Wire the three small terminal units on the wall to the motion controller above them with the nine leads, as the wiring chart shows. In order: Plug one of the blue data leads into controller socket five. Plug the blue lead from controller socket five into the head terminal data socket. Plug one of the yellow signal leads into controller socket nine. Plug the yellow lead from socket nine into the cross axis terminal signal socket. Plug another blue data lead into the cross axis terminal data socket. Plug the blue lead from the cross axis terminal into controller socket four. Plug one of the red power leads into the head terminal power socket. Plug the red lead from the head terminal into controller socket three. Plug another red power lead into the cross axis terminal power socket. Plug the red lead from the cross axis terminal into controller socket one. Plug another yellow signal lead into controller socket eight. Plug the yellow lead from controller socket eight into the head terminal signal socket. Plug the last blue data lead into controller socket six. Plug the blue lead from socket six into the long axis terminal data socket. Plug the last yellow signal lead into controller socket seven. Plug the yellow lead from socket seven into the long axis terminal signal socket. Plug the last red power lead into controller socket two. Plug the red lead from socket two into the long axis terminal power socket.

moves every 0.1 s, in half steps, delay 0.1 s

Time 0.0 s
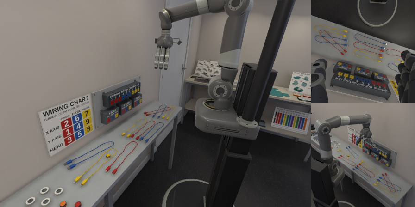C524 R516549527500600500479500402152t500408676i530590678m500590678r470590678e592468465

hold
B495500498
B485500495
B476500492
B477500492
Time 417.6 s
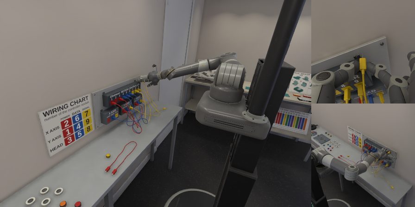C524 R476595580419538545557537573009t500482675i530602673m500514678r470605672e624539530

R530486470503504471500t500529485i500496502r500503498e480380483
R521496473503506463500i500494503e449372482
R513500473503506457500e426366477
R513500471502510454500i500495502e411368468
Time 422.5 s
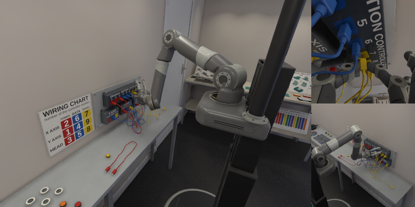C524 R468614551450512586523406526008t500483674i530596676m500514678r470606672e526511504

R486500506
R486498506
R481498509
R478498510
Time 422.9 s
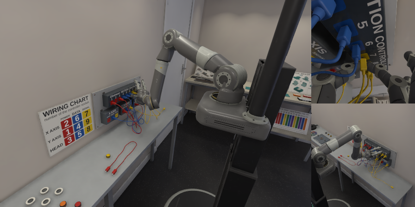C524 R467614551450512586523406526008t500484674i530596676m500514678r470606672e526511504

R478498510
R483498507
hold
hold
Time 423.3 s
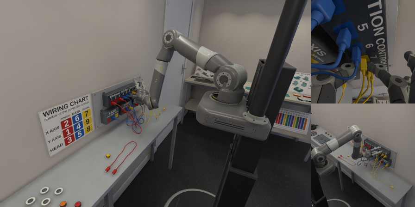C524 R466614552450512586523406527008t500484674i530596676m500515677r470606672e525511504

hold
R487498507
R492498504
R497498501e505504506
R500498500t500527486
R500498500t500520491i500507497m500466481r500505496
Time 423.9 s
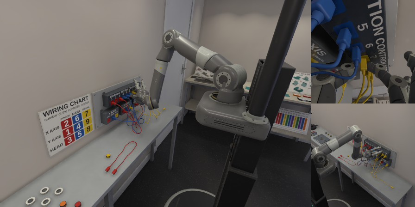C524 R466614552450512586523406526008t500484674i530596676m500514678r470606672e526511504

Rt500507498i500519489m500487494r500513491
Rt500497501i500519489m500502500r500512491
Rt500496501i500516489m500505500r500519485
Rt500496501i500514489r500513489
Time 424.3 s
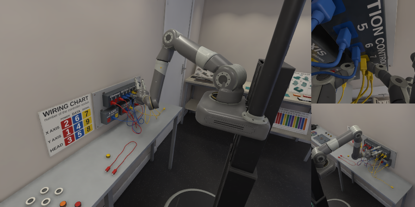C524 R466614552450512586523406526010t500482675i530610668m500516678r470612667e526511505

R501500498t500497501m500503500
R507496485t500497501i500507494m500501500
R516492469497502501500
R540484460491508501500t500498501
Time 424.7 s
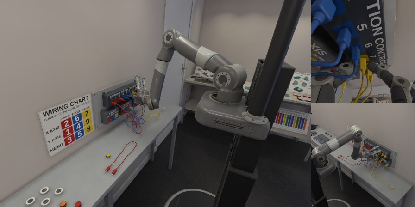C524 R467614550450512586523406526018t500479676i530623658m500519678r470622659e526510504

R563476459482514503500t500497500m500501500
R583470461472518504500t500499500e544428493
R596470467465524504500m500502500e561412492
R597474484458536506500m500501500e570408484
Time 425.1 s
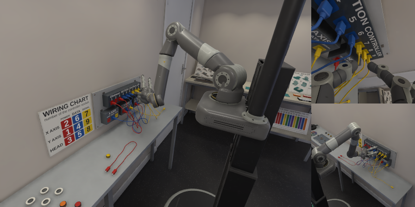C524 R480609541457523587528411537021t500476676i530624657m500520678r470622659e531499503

R589480505455548509500e577412482
R574486523455556511500e579424483
R564492537455558511500e576438486
R559496546454558513500e575450494
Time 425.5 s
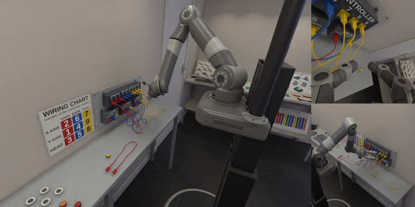C524 R498605540479546587545426550022t500476676i530625657m500521678r470622659e548481499

R558500549453556515500e573464502
R554508557457556518500e567484514
R551518566461556519500e558504529
R548528576462558520500e551524545
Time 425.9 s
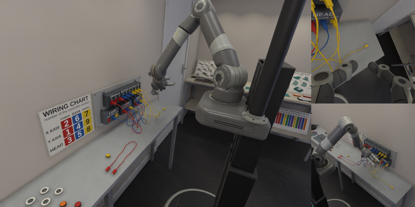C524 R512606550507572569574450545022t500476676i530625657m500521678r470622659e563473500

R545536583465558518500e547542559
R544544589469556520500e547558565
R542548593472556523500e550568568
R539556596473554525500e551582570
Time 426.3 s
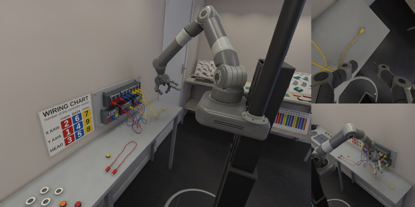C524 R524614568520591537596474512022t500476676i530625657m500521678r470622659e574482512

R534562601475550526500e549596570
R522568599480542523500e537610564
R508572595483534520500
R499574584486526517500
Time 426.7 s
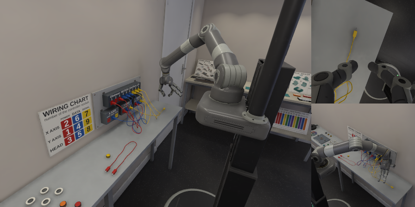C524 R531628590511599512597492477022t500476676i530625657m500521678r470622659e584504527

R494574574490520513500
R491574556495514511500
R493572537498508508500e496598513
R496560520499504504500e506586508
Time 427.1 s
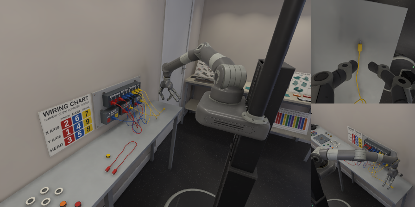C524 R531645606502600501592499461022t500476676i530625657m500521678r470622659e582531535

R498544508e507550504
R496524501e500520500
R496508499
hold
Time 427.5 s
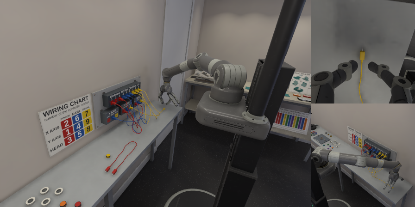C524 R530655609500600499591500459022t500476676i530625657m500521678r470622659e582544536

hold
hold
R498516499
R498534499
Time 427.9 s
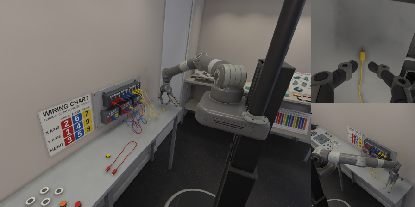C524 R530655609500600500591500460022t500476676i530625657m500521678r470622659e582544536

R498544499
R499542502502500501500
R500536500
R500526500
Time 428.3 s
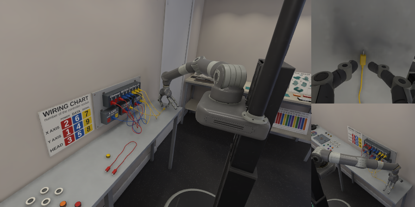C524 R530664609500600500592500460022t500476676i530625657m500521678r470622659e580551535

R500518500
R500514500t500505499m500496500
R500508500t500506499
Rt500505500m500495500
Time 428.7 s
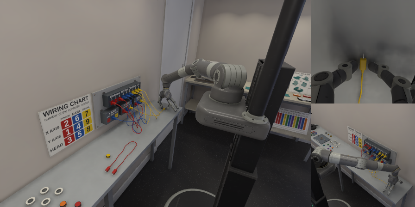C524 R530668609499600500591501460020t500477676i530625657m500520678r470622659e579554535

Rt500505500m500496500
Rt500504500m500496500
Rt500501499i500500501m500498499r500502498
Rt500503498i500497503m500494497r500500499
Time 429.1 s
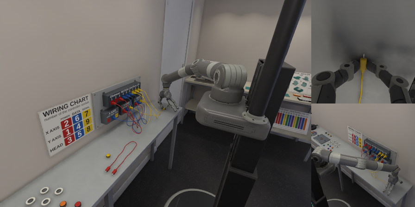C524 R530668609499600501591501460013t500481676i530625657m500517678r470622659e579554535

Rt500506497i500493506m500490495r500496503
Rt500507498i500493506m500490496r500493506
Ri500492506r500493505
R503502497i500492506r500495504
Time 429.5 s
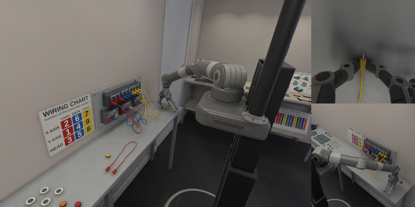C524 R530668609499600501591501460011t500481675i530620661m500515677r470615665e579554535

R506496495i500492506r500496503
R511484493i500492505r500494504
R521464488501496498500i500492505r500497502
R528450477501492498500i500492505
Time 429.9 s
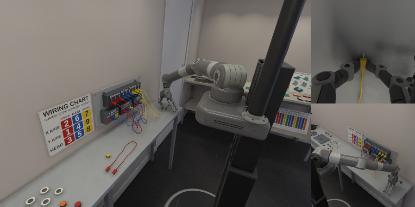C524 R531667608500600501592501460010t500482675i530611668m500515677r470610669e581552535

R531442461501482496500i500492505r500499501
R534438446502472494500i500492505r500498501
R532432430504466493500
R529426421504462493500
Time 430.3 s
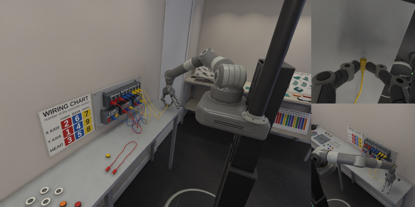C524 R537657602502600503595499469010t500482675i530602673m500515677r470607671e592534535

R515422417504462493500i500499500r500498501
R499418416505466491500
R482416417505470491500r500497502e507410464
R471416420506474494500i500498501r500497501e497418461
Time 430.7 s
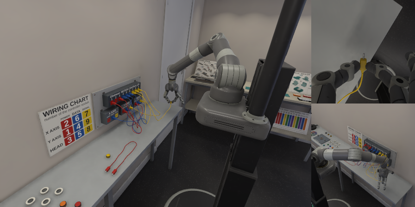C524 R541638582506599510600494500010t500482675i530598675m500515677r470604672e601510529

R464416422506476494500e486418458
R461414423506478494500e480422456
R455416423506478494500i500498500r500496502e479426454
R453422422506476494500e476434451
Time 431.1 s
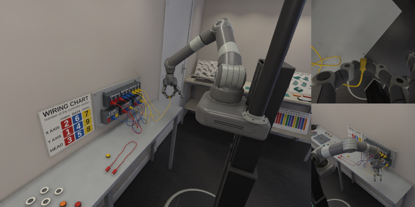C524 R534619565508598518598489518010t500482675i530596676m500515677r470601674e599490519

R446430418508476494500i500499500m500491497r500495502e469440451
R438436416508476494500e464446453
R431446418509474497500e459456458
R425456418509474497500t500507498m500490497r500499501e452466464
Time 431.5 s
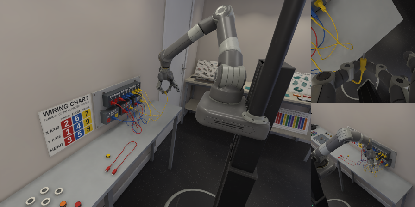C524 R524605550508596525593484532011t500482675i530595676m500515677r470596676e592476508

R419466418509472497500e446476471
R414474419509472497500e442486478
R414480419509474499500e439492481
R414482419510474501500e439494481
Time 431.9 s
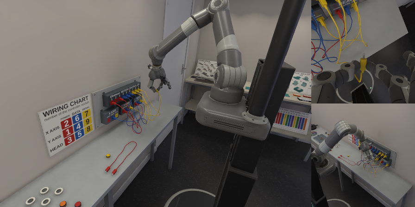C524 R504595529504593536583477552010t500482676i530595676m500516678r470595677e580470501

R416482421510474501500e439498481
R416482421510474501500e437502480
R416482421510472501500e437506480
R416484421510472501500e437508480
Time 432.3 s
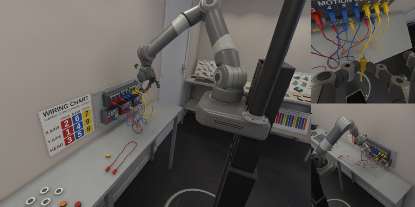C524 R485591512496590543571472565010t500482676i530595676m500516678r470595677e566470496

R416482421510472503500e438512478
R416482421510472503500e440514477
R415484430509474505500e439518479
R414490440509476505500e440524485
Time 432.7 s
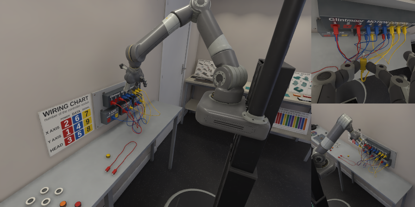C524 R465587495486586548556467576010t500482676i530595676m500516678r470595677e552472492

R412496460507480504500e440534492
R414504481505486504500e446540500
R422510503503492503500e452542506
R432512517501494503500e460542508
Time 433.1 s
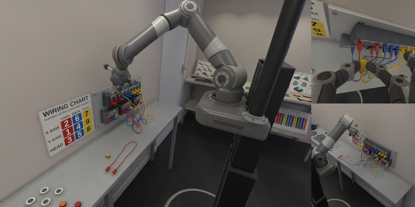C524 R445586485477583550544463582010t500482676i530595676m500516678r470595677e538479490

R440514525e468538509
R447514528e472536508
R461510524e479528508
R474508517e487520507
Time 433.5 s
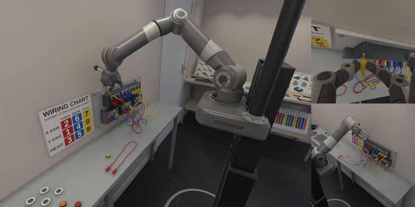C524 R431589490475583550542463582010t500482676i530595676m500516678r470595677e530488491

R486504510
hold
hold
hold
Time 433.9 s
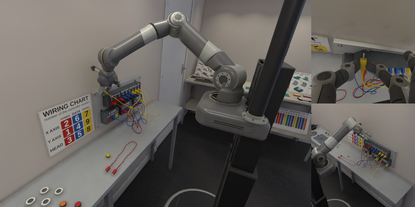C524 R427590492475583550543463583010t500482676i530595676m500516678r470595677e528491492

hold
hold
hold
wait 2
R503510503
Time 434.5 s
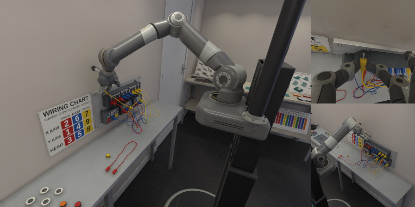C524 R427590492474583550543463583010t500482676i530595676m500516678r470595677e528491492

R505520506501498498500t500506498m500491497r500500499
R504518508m500492497
R500508506t500505498
R499504504
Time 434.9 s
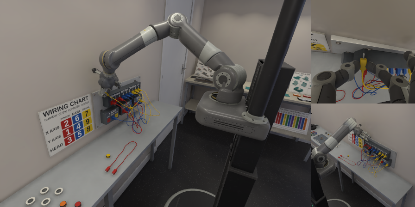C524 R428593493475583550542463583010t500482676i530595676m500516678r470594676e528492493

R496506505
R494506506
R496508505502500501500m500492497
R499508504503498505500
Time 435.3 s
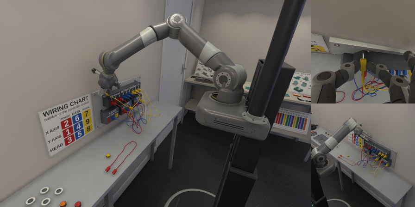C524 R427594494475583550542463583010t500482675i530595676m500516678r470595676e527493493

R501506503505496512500
R503504503512490523500
R506506502515486532500e520486510
R506508502516484536500
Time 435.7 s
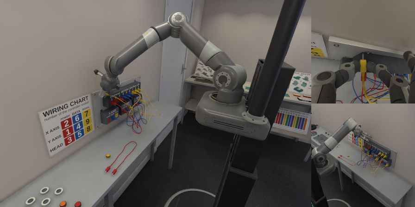C524 R427595495465577553542462582010t500482675i530595676m500516678r470595676e529492493

R506510502518484537500e510504516
R504510501518484537500e504518520
R504510501518482537500e499530525
R503510503518482537500e494542527
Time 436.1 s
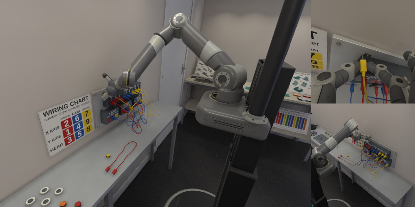C524 R428596495437553557542462582010t500483675i530595676m500516678r470595676e531492497

R503510503516484534500e490550531
R502506501510490522500
hold
R501500498501500503500
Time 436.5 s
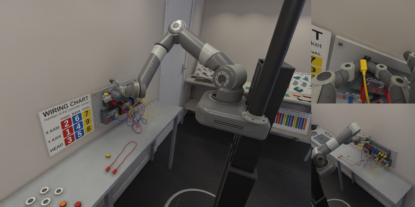C524 R428597495423534554542463583010t500483675i530595676m500516678r470595676e530500502

hold
hold
hold
hold
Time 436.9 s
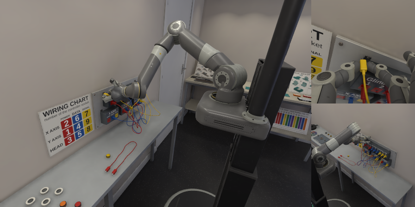C524 R428597495423534554542463583010t500482675i530595676m500516678r470595676e530501502

hold
hold
hold
hold
